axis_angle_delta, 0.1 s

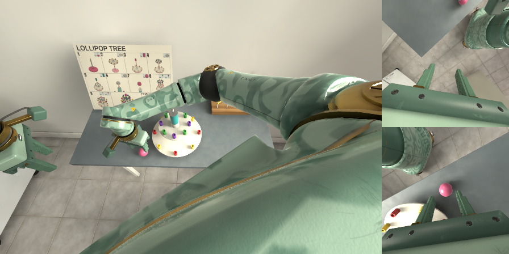R 414 5 75, 0 0 -100, 76 66 0, 48. L 432 220 233, 0 0 -100, -100 -2 0, 48. Base. Head -33 60. Camera 102 -37 639, 42 -28 -86, -55 -83 0

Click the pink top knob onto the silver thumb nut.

right position: 0.0 0.0 -0.2; rotation: -0.03 0.02 -1.00 0.3
left position: 0.0 0.0 0.0
base: 0.0 0.0 0.0
head: 0.2 0.0
